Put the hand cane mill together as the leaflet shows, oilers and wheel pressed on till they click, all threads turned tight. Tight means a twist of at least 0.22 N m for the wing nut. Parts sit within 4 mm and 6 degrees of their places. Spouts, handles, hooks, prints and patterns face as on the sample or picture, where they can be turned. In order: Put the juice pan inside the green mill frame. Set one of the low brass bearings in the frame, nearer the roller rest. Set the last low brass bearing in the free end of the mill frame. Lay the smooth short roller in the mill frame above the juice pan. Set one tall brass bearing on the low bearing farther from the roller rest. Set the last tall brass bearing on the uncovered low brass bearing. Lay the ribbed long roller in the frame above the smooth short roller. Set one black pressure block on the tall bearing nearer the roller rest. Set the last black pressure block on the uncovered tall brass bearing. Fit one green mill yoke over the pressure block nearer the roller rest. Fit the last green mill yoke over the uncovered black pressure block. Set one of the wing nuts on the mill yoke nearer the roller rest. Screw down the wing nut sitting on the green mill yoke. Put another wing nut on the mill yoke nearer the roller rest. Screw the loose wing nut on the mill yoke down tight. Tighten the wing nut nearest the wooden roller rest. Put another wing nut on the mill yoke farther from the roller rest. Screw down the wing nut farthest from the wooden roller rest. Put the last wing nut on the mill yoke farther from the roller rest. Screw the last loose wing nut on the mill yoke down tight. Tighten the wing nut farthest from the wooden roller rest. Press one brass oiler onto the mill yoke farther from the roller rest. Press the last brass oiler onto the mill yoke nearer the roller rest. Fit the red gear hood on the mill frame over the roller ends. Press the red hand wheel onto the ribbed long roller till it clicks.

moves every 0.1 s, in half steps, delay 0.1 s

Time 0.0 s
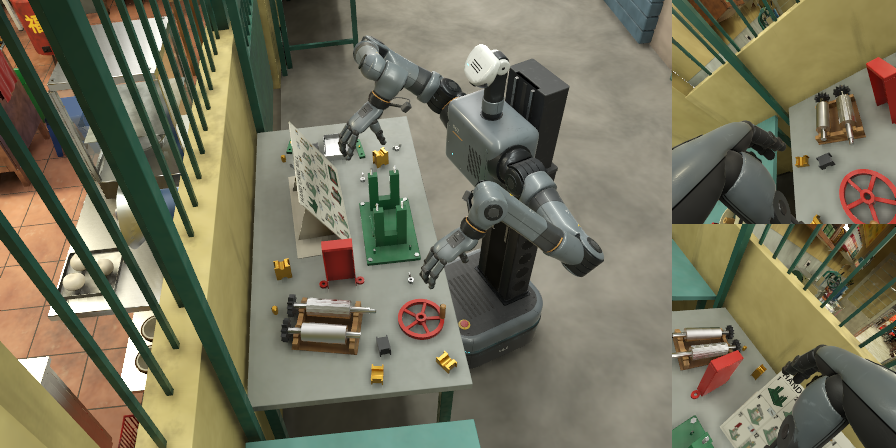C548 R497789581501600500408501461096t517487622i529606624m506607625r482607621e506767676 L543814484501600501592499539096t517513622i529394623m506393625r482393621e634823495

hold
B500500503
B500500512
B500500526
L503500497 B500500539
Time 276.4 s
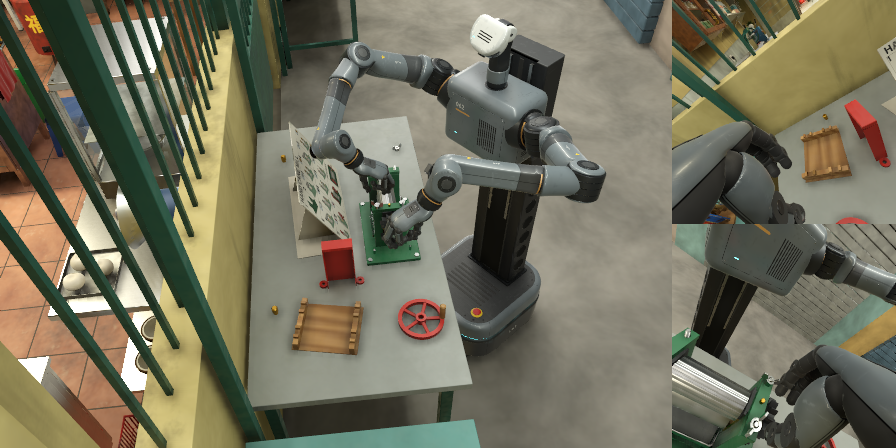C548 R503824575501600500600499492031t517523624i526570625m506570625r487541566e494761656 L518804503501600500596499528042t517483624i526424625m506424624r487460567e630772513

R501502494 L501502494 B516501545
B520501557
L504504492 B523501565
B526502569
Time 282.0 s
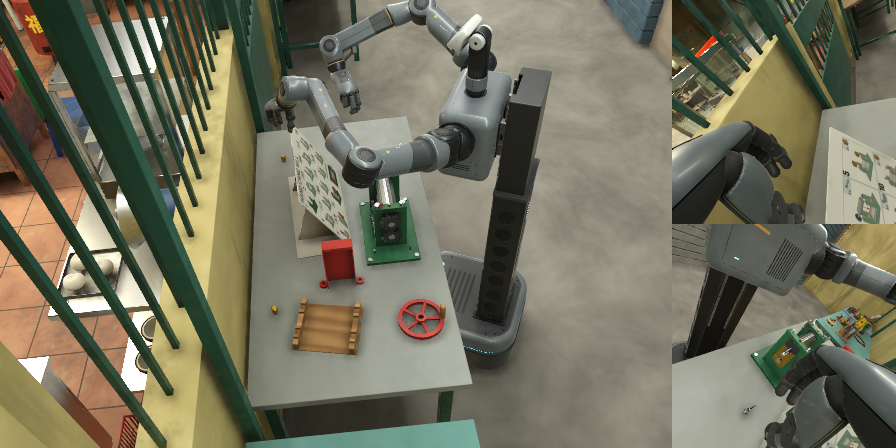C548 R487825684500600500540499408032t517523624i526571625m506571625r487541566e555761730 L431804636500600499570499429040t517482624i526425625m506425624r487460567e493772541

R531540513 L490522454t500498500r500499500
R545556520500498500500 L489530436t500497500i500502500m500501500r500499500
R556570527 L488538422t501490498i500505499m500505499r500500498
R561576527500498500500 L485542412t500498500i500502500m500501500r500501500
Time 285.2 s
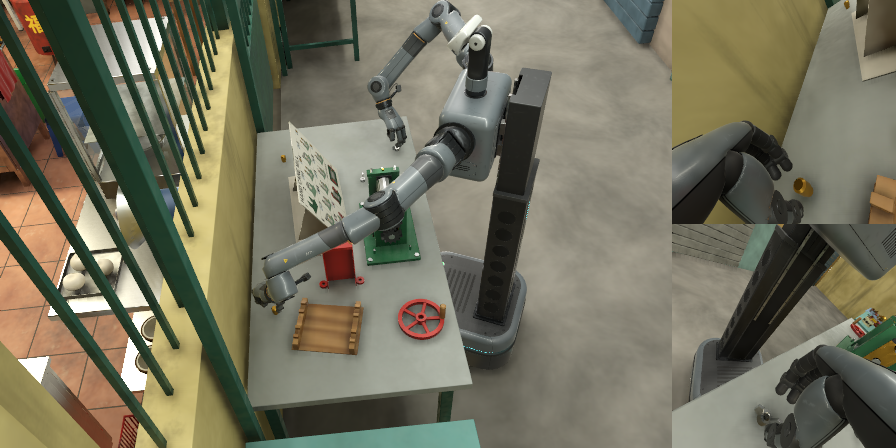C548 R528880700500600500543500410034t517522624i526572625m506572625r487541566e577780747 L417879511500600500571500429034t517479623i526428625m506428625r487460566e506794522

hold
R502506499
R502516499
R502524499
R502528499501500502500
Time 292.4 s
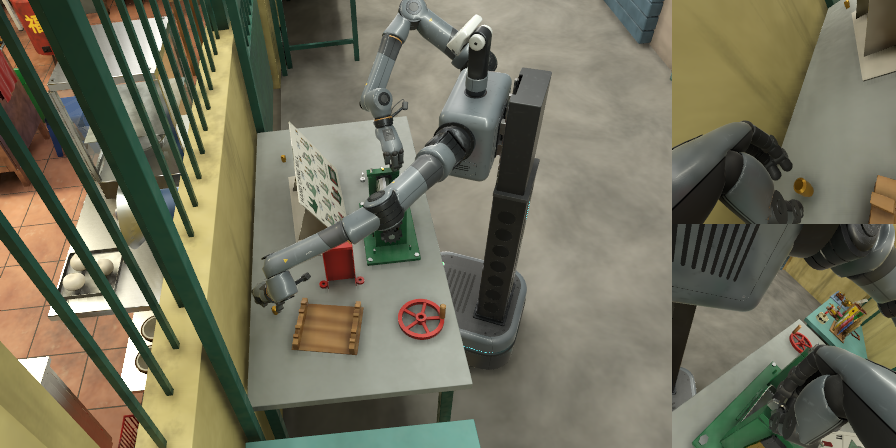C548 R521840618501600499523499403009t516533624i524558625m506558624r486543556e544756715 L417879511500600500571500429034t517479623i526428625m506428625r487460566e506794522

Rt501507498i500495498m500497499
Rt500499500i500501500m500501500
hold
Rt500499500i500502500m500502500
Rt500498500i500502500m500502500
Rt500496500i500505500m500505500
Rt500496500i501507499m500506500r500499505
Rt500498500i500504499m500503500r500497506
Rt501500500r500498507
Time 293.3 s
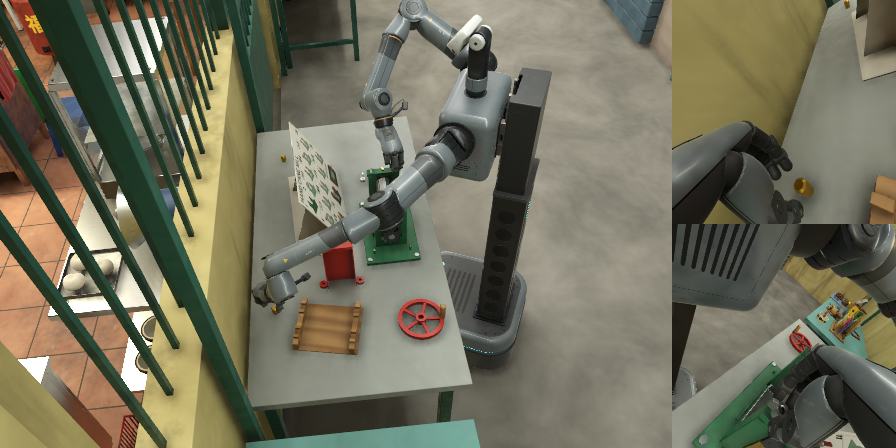C548 R521840618501600499523499403020t516528624i525564625m506564624r487542557e544756715 L417879511500600500571500429034t517479623i526428625m506428625r487460566e506794522

Rt501499500i500501500m500501500r500499505
R502498499t500494500i501506500m500507500r500500504
R506494495501500502500t500490500i501510500m500511500
R514494491
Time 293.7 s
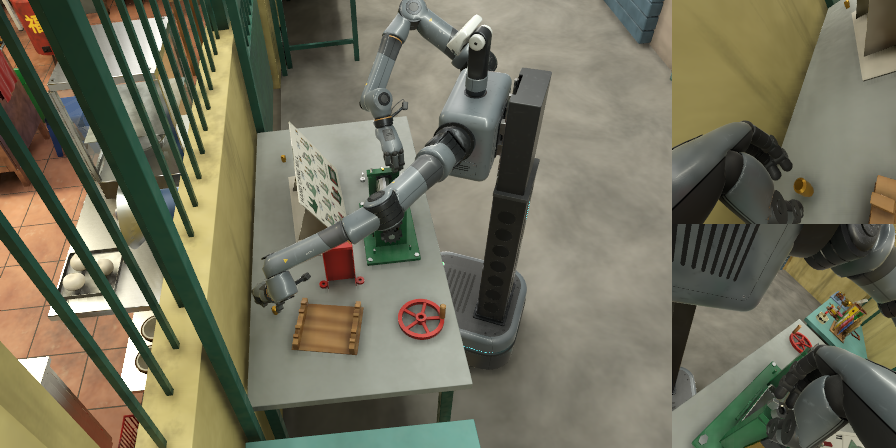C548 R521840618501600499523499403025t517526624i525568625m506567624r487540565e544756715 L417879511500600500571500429034t517479623i526428625m506428625r487460566e506794522

R520494489
R523496484
R525498477
R519498464
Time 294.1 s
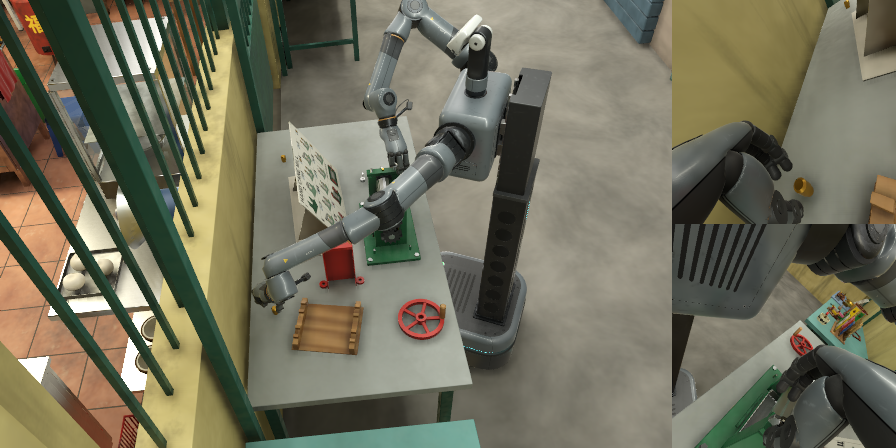C548 R525838615500600500523500403042t517518624i526576625m506576624r487540566e544753712 L417879511500600500571500429034t517479623i526428625m506428625r487460566e506794522

R511500450
R489500452
R465498464t500505499
R453500490
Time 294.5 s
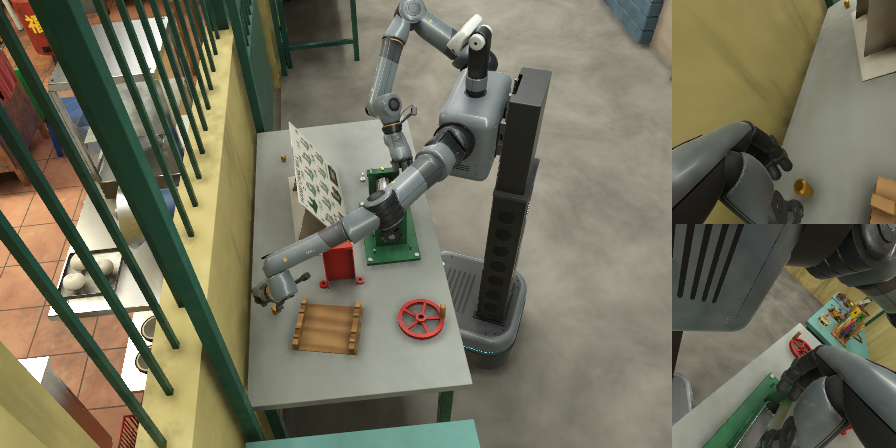C548 R525838606500600501523500403045t518515624i526576625m506576624r487540566e539753704 L417879511500600500571500429034t517479623i526428625m506428625r487460566e506794522

R450500518t498504499
R466502541t498501500
R489502553t497499500
R519502549t498497501 L500498503
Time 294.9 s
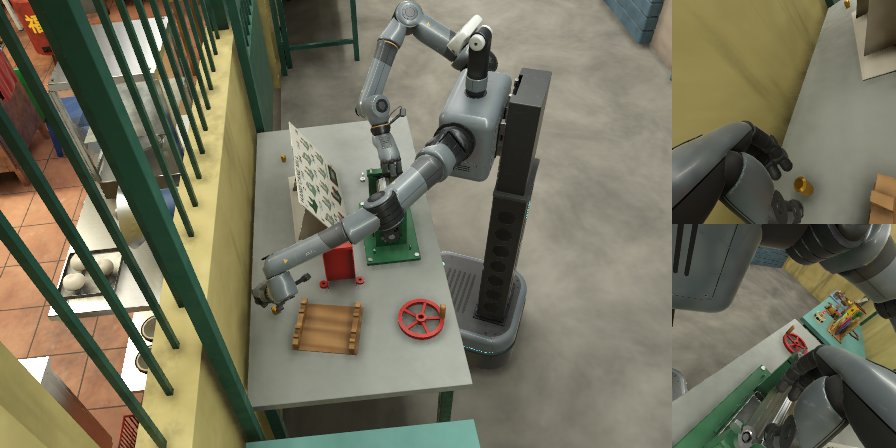C548 R517838610500600500523500403037t517522623i526576625m506576624r487540566e540756709 L417879511500600500571500429034t517479623i526428625m506428625r487460566e506794522

R539500535t499495501 L500498503
R549500509t501495501
R549500484t502496501
R535502461 L503500497
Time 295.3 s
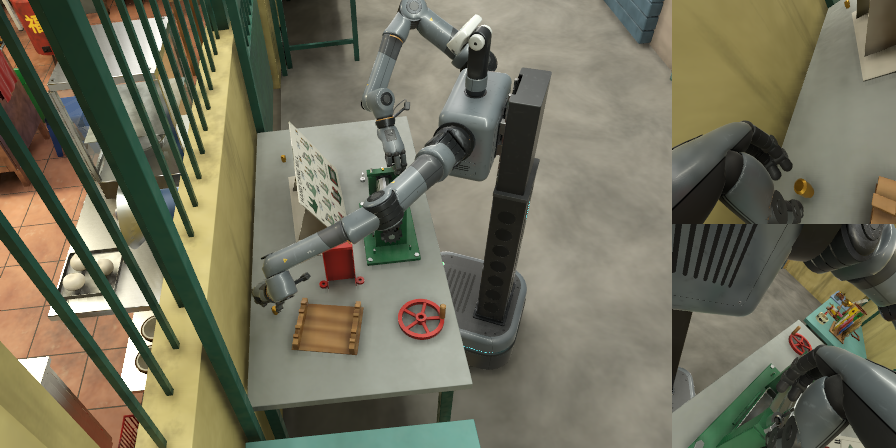C548 R525838615500600500523500403043t514516624i526576625m506576624r487540566e544753712 L417879512500600500571500429034t517479623i526428625m506428625r487460566e506795523

R513500446t503501500 L502500496
R484500451t503503500
R461500465t502505499
R450500492t500506499
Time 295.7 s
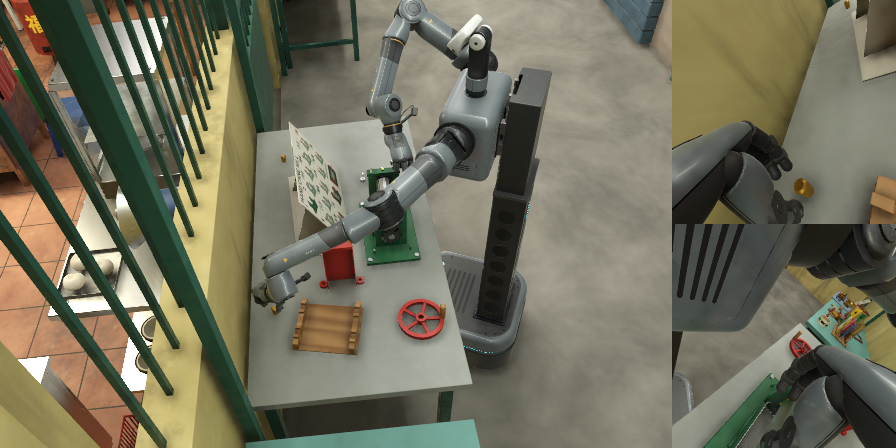C548 R526839607500600501523500403047t518513624i526576625m506576624r487540566e540753705 L417879511500600500571500429034t517479623i526428625m506428625r487460566e506795523

R451500519
R466500541t497502500
R489500553t496499500
R518502547t497497500
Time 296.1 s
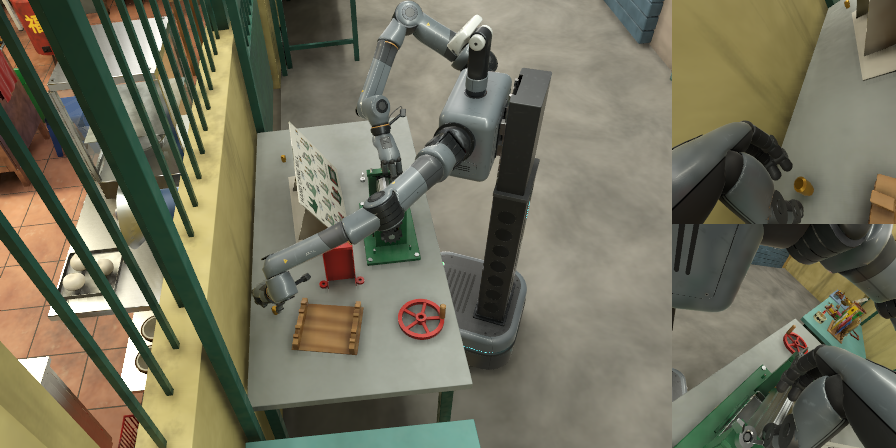C548 R517839610500600500523500403038t518522623i526576625m506576624r487540566e540756709 L417879511500600500571500429034t517479623i526428625m506428625r487460566e506795522

R539502535t498495500 L500498503
R550502511t500495501
R551500484t502496501
R534500459 L503500497
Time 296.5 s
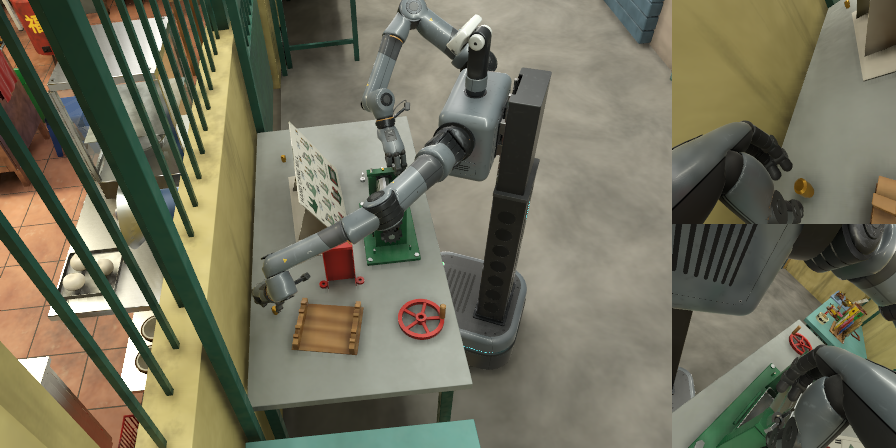C548 R525839616500600500523500403043t514516623i526576625m506576624r487540566e544753712 L417879512500600500571500429034t517479623i526428625m506428625r487460566e505795523

R510500446t503501500
R482500453t503503500
R459498466t502505500
R451498494t500506500 L498500501
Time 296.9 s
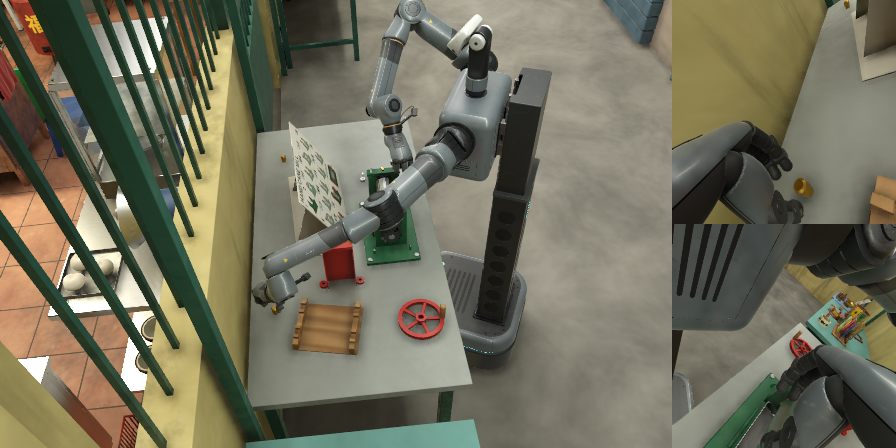C548 R526839607500600501523500403047t518513624i526576625m506576624r487540566e540753705 L417879511500600500571500429034t517479623i526428625m506428625r487460566e506794522

R451500519
R466502541t497502499
R489502553t496499499
R519502549
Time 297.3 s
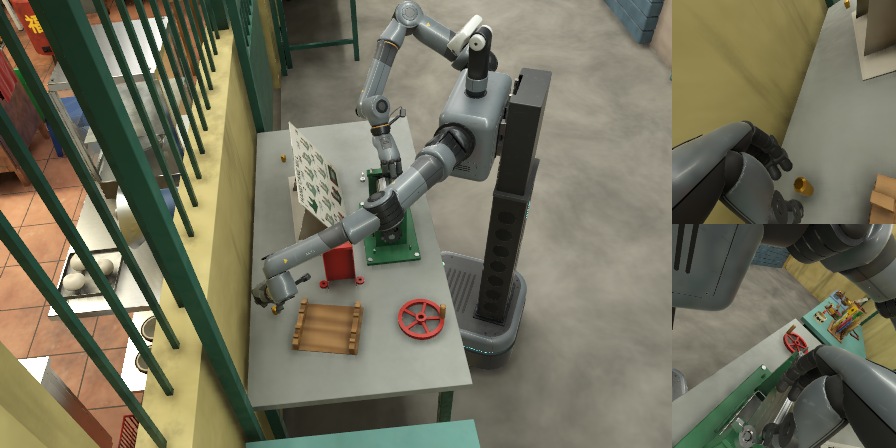C548 R517839610500600500523500403037t518522623i526576625m506576624r487540566e540756709 L417879511500600500571500429034t517479623i526428625m506428625r487460566e506795522

R542502535t498495500 L500498503
R550500508t500495501
R549500481t502496501
R533500458500500500500t503498501 L503500497
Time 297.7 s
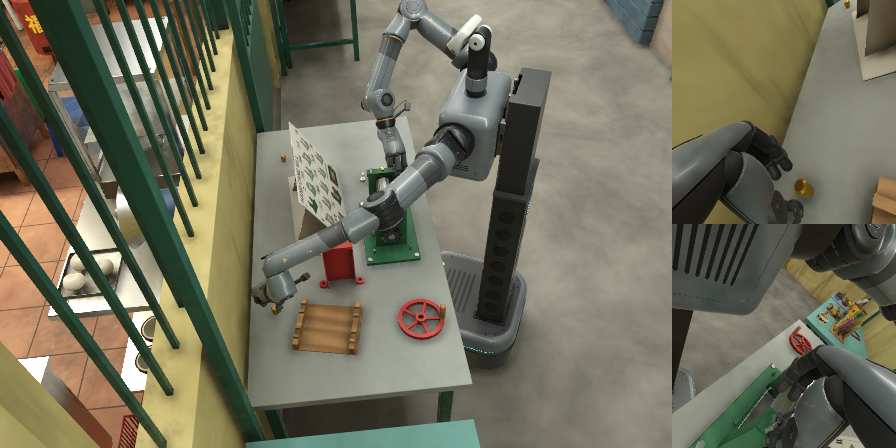C548 R523839616500600500523500403042t514518623i526576625m506576624r487540566e544754713 L417879512500600500571500429034t517479623i526428625m506428625r487460566e505795523

R510500446
R482500453t503504500
R461500468
R449500495t500506499
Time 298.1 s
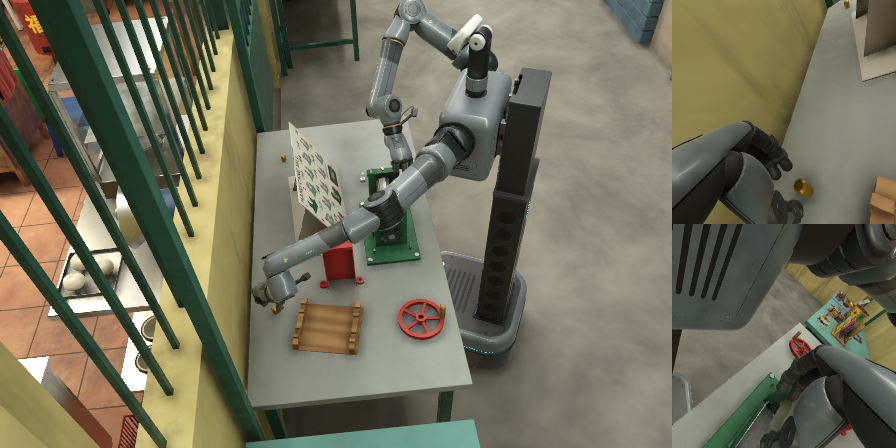C548 R525839606500600500523500403046t519514624i526576625m506576624r487540566e539754704 L417879511500600500571500429034t517479623i526428625m506428625r487460566e506794522

R450500521t498505499
R469500541
R492500553t497499500
R521502548
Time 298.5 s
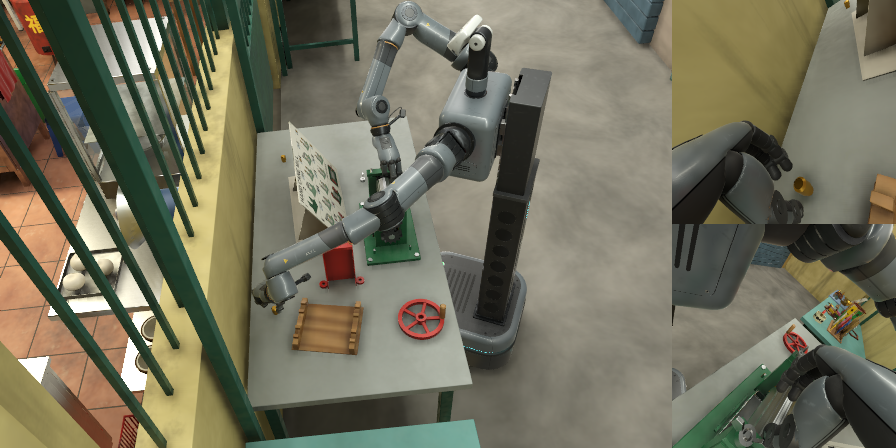C548 R517839610500600500523500403037t518522623i526576625m506576624r487540566e540756709 L417879511500600500571500429034t517479623i526428625m506428625r487460566e506794522

R542502535t498495501 L500498503
R550502508t500495501
R549500481t501496501
R533500458t502498500 L502500496
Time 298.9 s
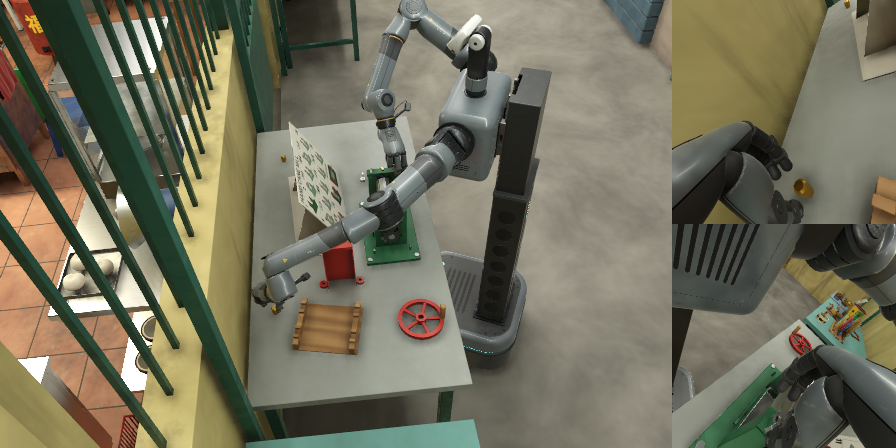C548 R525840615500600500523500403043t514516624i526576625m506576624r487540566e543754712 L417879512500600500571500429034t517479623i526428625m506428625r487460566e506795523

R510500446t503501500 L502500496
R485500456t503504500
R470498473t502507500
R474498487t500507499
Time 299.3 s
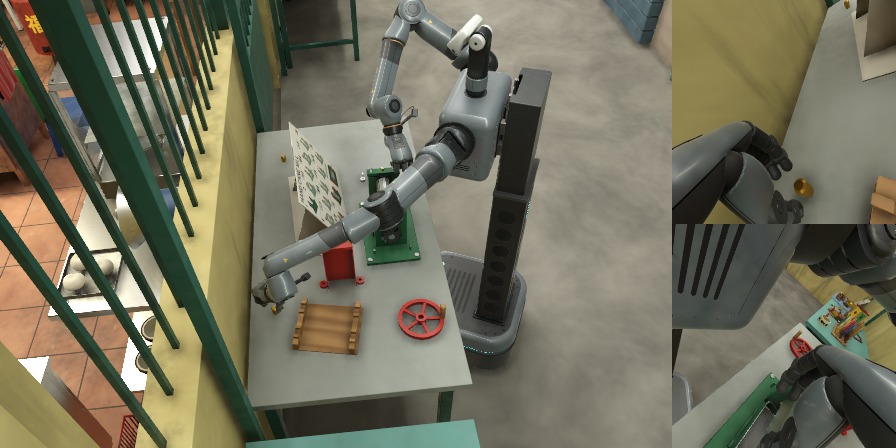C548 R526840607500600500523500403047t518513624i526576625m506576624r487540566e539753704 L417879511500600500571500429034t517479623i526428625m506428625r487460566e506795522

Rt498506499
R494500499
Rt497502500
Rt497501500
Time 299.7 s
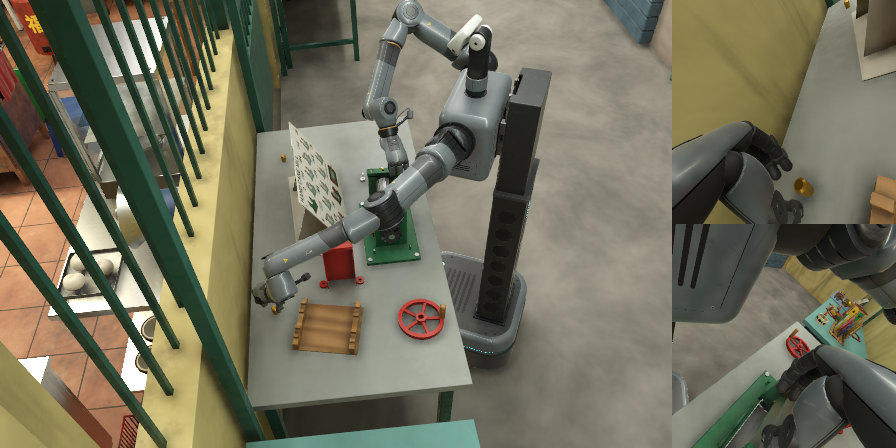C548 R523839606500600500523500403040t519519623i526576625m506576624r487540566e539754704 L417879511500600500571500429034t517479623i526428625m506428625r487460566e506795522

R497498500t496500500
R497492500t496499500 L498500501
R497482500t497498500
R498470501500496500500t497497500
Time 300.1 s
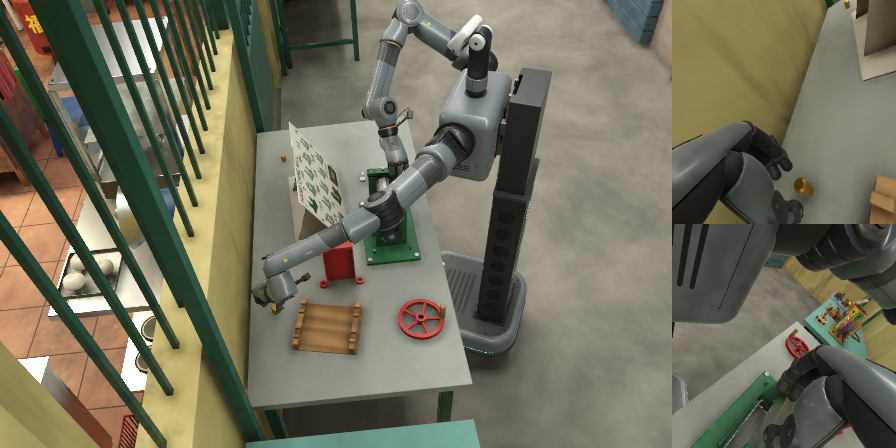C548 R523838605500600500523500403039t517521623i526576625m506576624r487540566e539753704 L417879511500600500571500429034t517479623i526428625m506428625r487460566e506795522

R499464506500490500500t500501500i500497500m500498500
R496464508500482500500i500499500m500499500
R495468509500478500500t502509499i500496499m500497499r500500499
R498482507500484500500t501500500i500499500m500500501r500500501
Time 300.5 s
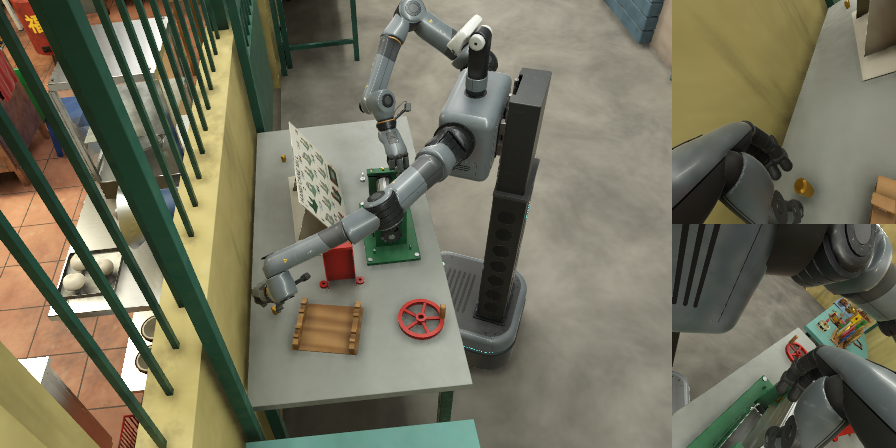C548 R522831606500600500532500405037t516521623i526574625m506575624r487540566e540753705 L417879511500600500571500429034t517479623i526428625m506428625r487460566e506795523

Rt501506500i500496500m500497500r500500499
Rt500497501i500500501m500499501r500500501
Rt501504500i500498500m500497500r500500499
Rt500497500i500501500m500499500r500500501
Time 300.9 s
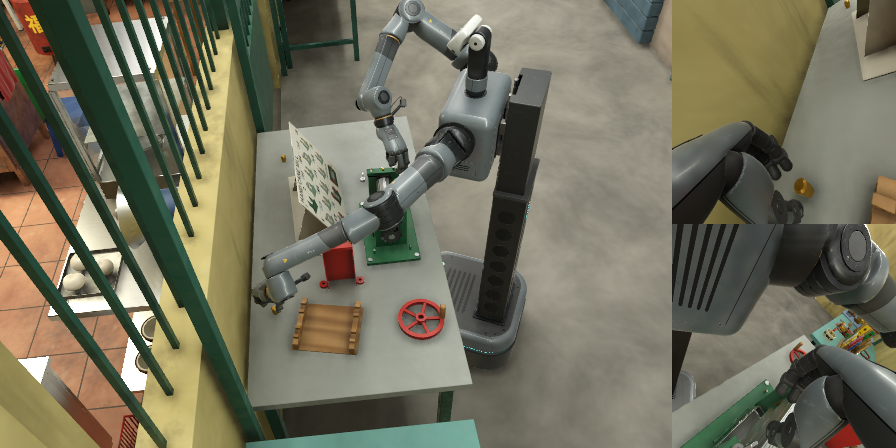C548 R522829607500600499537500407030t517525623i526572625m506572625r487540566e540753706 L417879511500600500571500429034t517479623i526428625m506428625r487460566e506795523

hold
L500500503
hold
Rt500499500
hold
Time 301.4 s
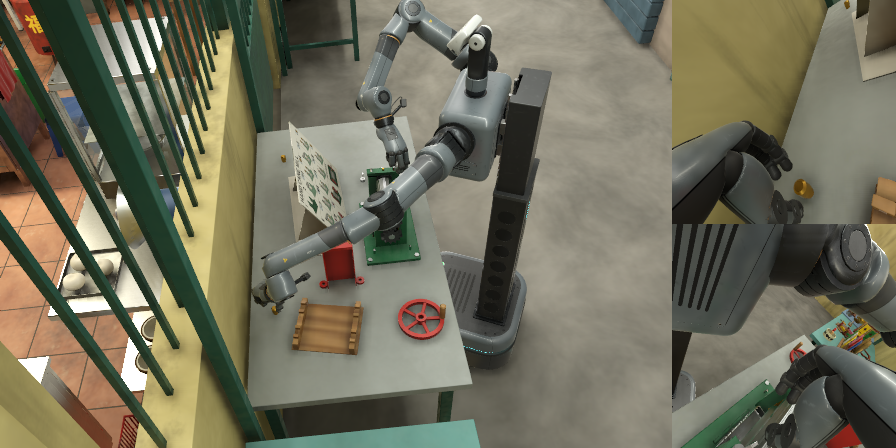C548 R522829607500600500537500407034t517522623i526572625m506572625r487540567e540753706 L417879512500600500571500429034t517479623i526428625m506428625r487460566e506794522

hold
R496494508502484499500
R493488516502468499500
R489488522500462500500
R486490524500462500500
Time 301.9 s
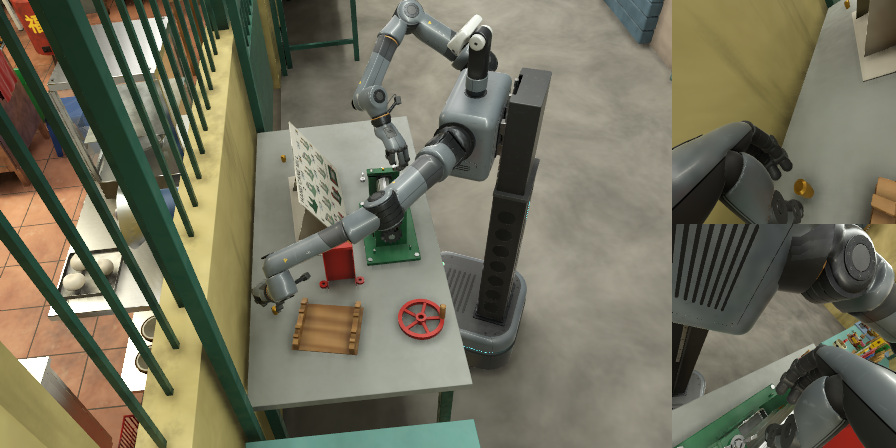C548 R521828610500600500554500416034t517522623i526572625m506572625r487540567e538756705 L417879512500600500571500429034t517479623i526428625m506428625r487460566e506794522

R486494524500462500500
R489496524500462500500
R489498524501462502500
R488500523503462500500
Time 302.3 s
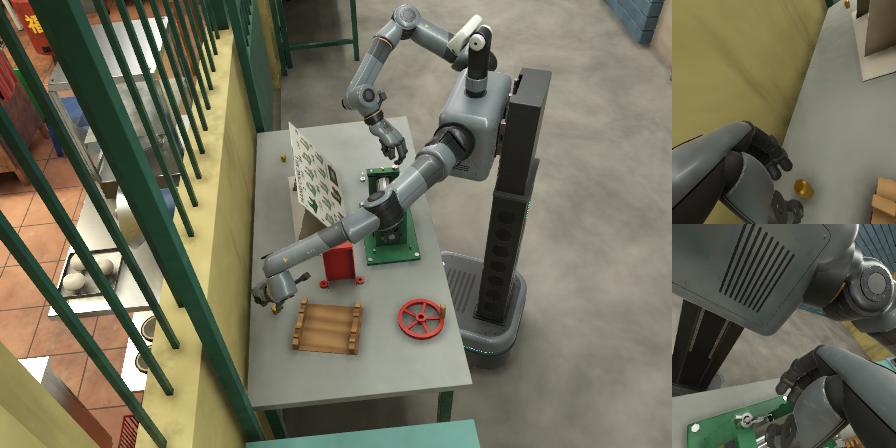C548 R518826615500600499573500432034t517522623i526572625m506572625r487540567e536758704 L417879512500600500571500429034t517479623i526428625m506428625r487460566e506794522

R488502523502462499500
R487502526500464500500
R489502524500464500500
R489504524503462500500
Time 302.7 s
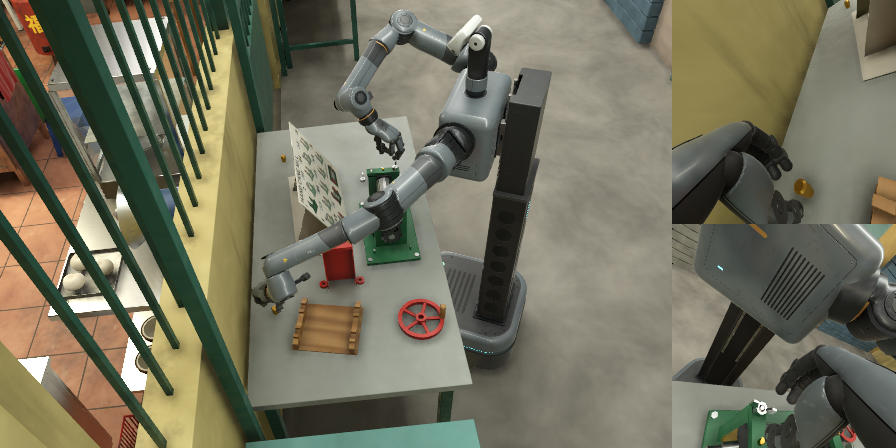C548 R516827620500600499589500455034t517522623i526572625m506572625r487540567e534761702 L417879512500600500571500429034t517479623i526428625m506428625r487460566e506794522

R488508523503462500500
R488508523500462500500
R488508523500462500500
R489508524501462502500
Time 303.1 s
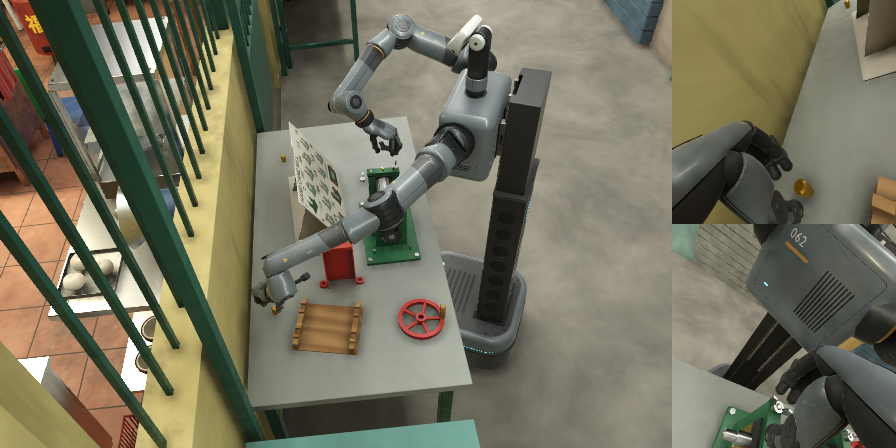C548 R513828625500600499599500483034t517522623i526572625m506572625r487540567e532763698 L417879512500600500571500429034t517479623i526428625m506428625r487460566e506794522

R489510522501462502500
R489510522502462499500
R489512522502462499500
R489514522501464502500
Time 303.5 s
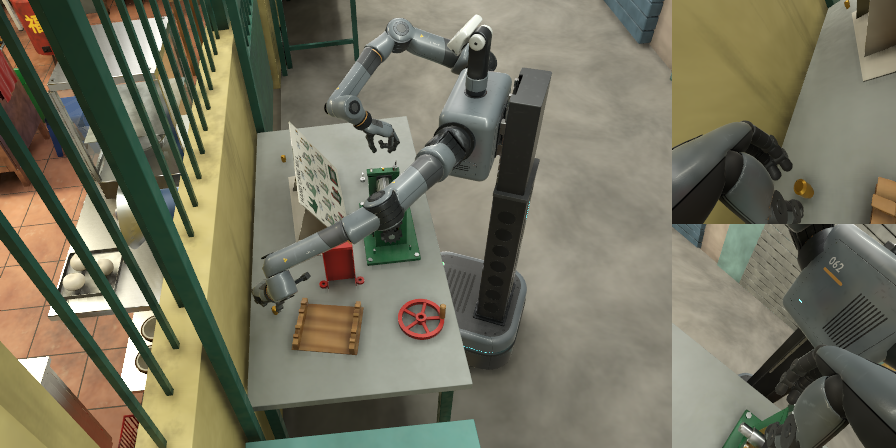C548 R510831630500600500599500516034t517522623i526572625m506572625r487540567e530765694 L417879512500600500571500429034t517479623i526428625m506428625r487460566e506794522

R489514522501464502500
R491514520500462500500
R490514519500462500500
R490514519501462502500
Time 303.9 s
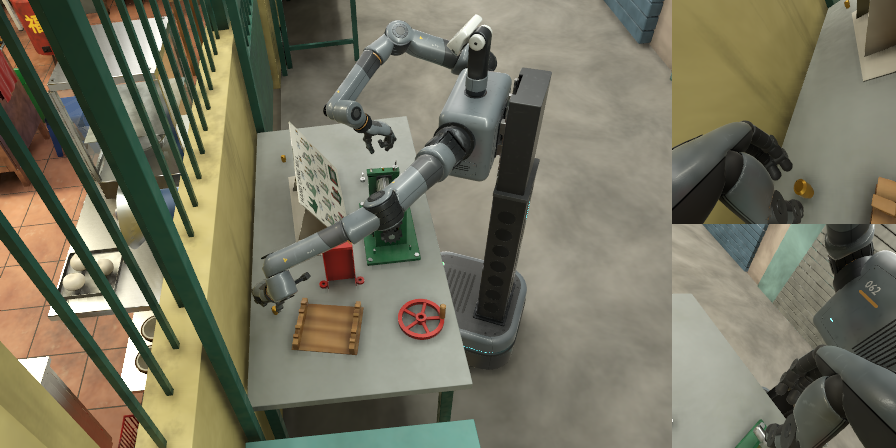C548 R508834635500600499590500543034t517522623i526572625m506572625r487540567e529766692 L417879512500600500571500429034t517479623i526428625m506428625r487460566e506794522

R490516519501462502500
R490518519500462500500e503482485
R491518518502462499500e508470481
R491516518503462500500e506480485
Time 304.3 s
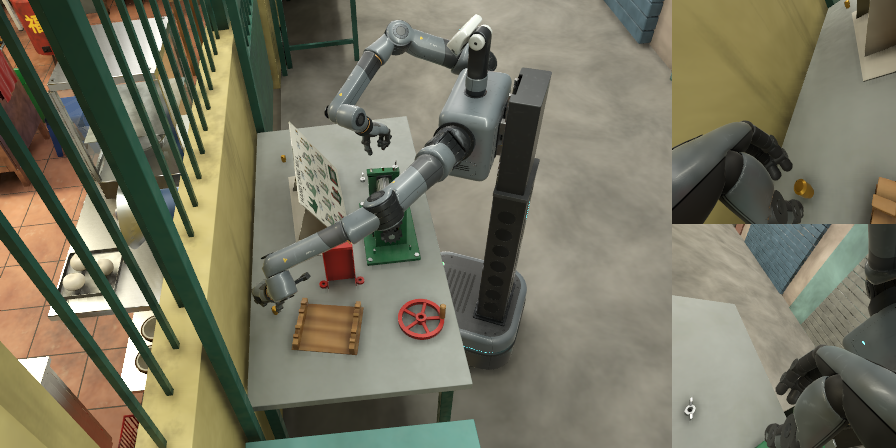C548 R505838639500600500574500567034t517522623i526572625m506572625r487540567e530762689 L417879512500600500571500429034t517479623i526428625m506428625r487460566e506794523

R491518518501462502500e502494496
R491520518500462500500e501498502
R491520518500462500500e501496502
R490520516500464500500e503494500
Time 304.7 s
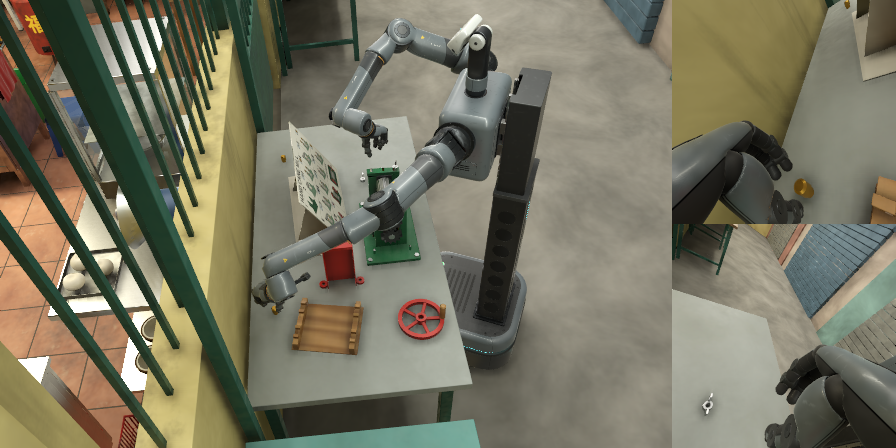C548 R503842643500600500552500586034t517522623i526572625m506572625r487540567e530761689 L417879512500600500571500429034t517479623i526428625m506428625r487460566e506794523

R491520515500464500500e503496503
R493520514501462502500
R493520514501462502500
R491522515500462500500
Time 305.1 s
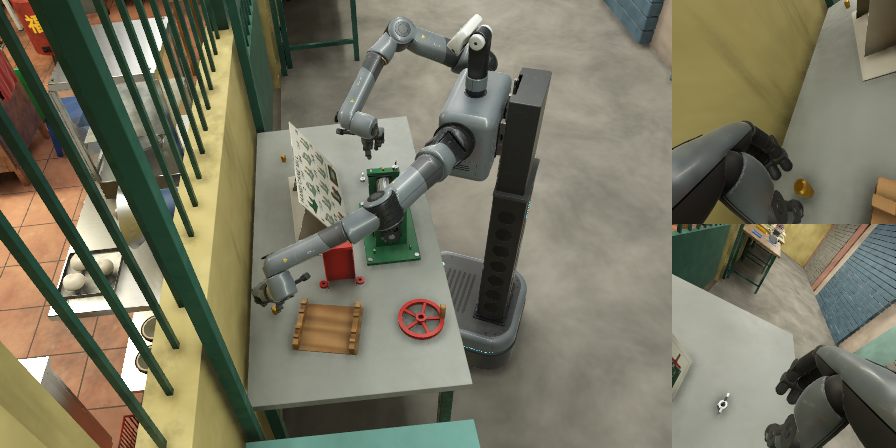C548 R502847646500600500526500597034t517522623i526572625m506572625r487540567e531761690 L417879512500600500571500429034t517479623i526428625m506428625r487460566e506794523

R491522515500462500500
R493522514500462500500
R493522511500462500500
R493524511500464500500
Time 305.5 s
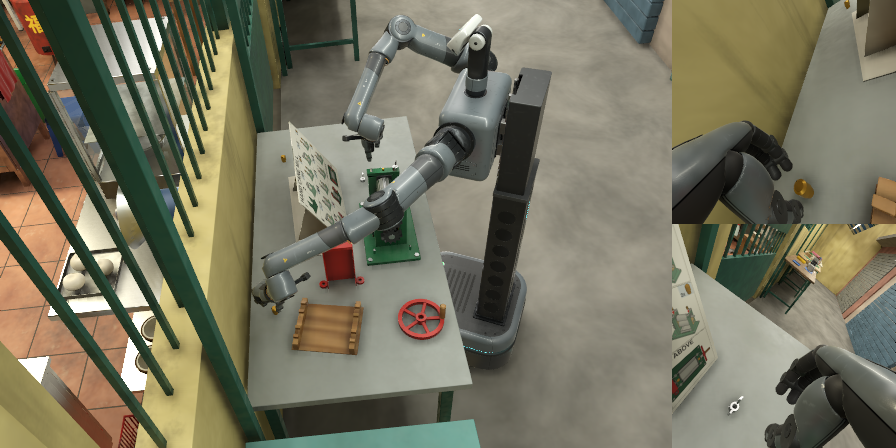C548 R500852649500600500496500600034t517522623i526572625m506572625r487540567e531760692 L417879512500600500571500429034t517479623i526428625m506428625r487460566e506794523

R493524511501464502500
R495524512501462502500e502504519
R493524511500462500500
R493524511500462500500
